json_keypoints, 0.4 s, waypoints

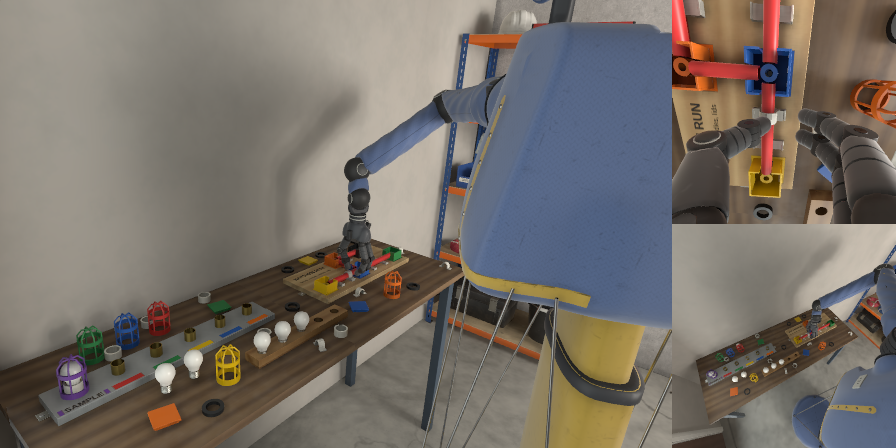R 492 -520 75, 1 -2 -100, -90 44 -1, 34, tips 0 -29 176, 15 27 178, -15 27 178. Base. Camera 239 964 744, 21 -92 -32, -97 -23 5
{"arm": {"points": [491.4, -518.1, 194.7, 516.1, -532.3, 75.0, 468.0, -508.5, 74.3], "thumb": [0.0, -28.9, 176.4], "index": [15.2, 27.5, 178.0], "middle": [-15.2, 27.1, 178.1]}, "base": [0.0, 0.0, 0.000]}

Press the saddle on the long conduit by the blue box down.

{"arm": {"points": [489.2, -517.3, 187.6, 514.1, -531.5, 68.0, 465.9, -507.4, 67.2], "thumb": [0.0, -29.1, 176.4], "index": [15.2, 27.6, 177.9], "middle": [-15.2, 27.2, 178.0]}, "base": [0.0, 0.0, -0.001]}
